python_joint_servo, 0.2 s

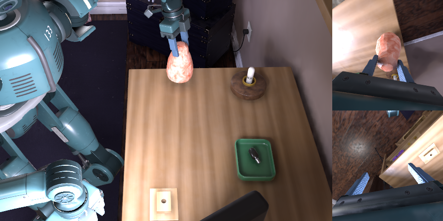R joints 105 51 -93 94 -80 98 -136, 483 -267 973, 0 0 -100, 0 100 0, 110. L joints 77 106 -73 131 90 -79 26, 312 422 909, 23 0 -97, 0 100 0, 53. Torso joints 308. Base. Camera 841 -493 1823, -35 55 -76, 84 54 0
right.servo_j([1.835, 0.891, -1.628, 1.642, -1.394, 1.707, -2.382])
right.gripper.move(0.110)
left.servo_j([1.352, 1.854, -1.279, 2.289, 1.568, -1.383, 0.455])
left.gripper.move(0.053)
torso.move(0.308)
base.move(0.000, 0.000, 0.000)

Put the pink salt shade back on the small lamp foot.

right.servo_j([1.834, 0.893, -1.628, 1.644, -1.394, 1.705, -2.383])
left.servo_j([1.406, 1.807, -1.128, 2.230, 1.670, -1.553, 0.443])
left.gripper.move(0.043)
